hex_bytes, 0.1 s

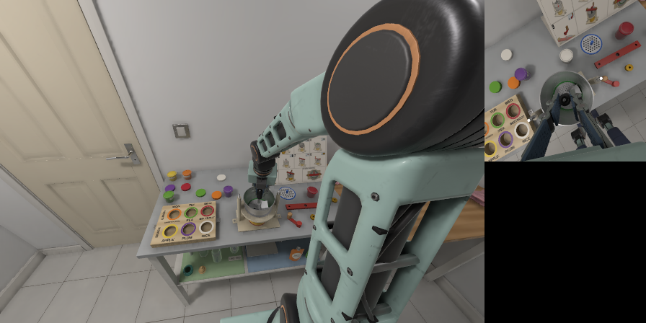R 75 509 477, 4 95 31, 99 1 -15, 23. Base. Camera 1557, 0 59 81, 100 0 0

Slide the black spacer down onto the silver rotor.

7DE7F7855800800800E5E800800800
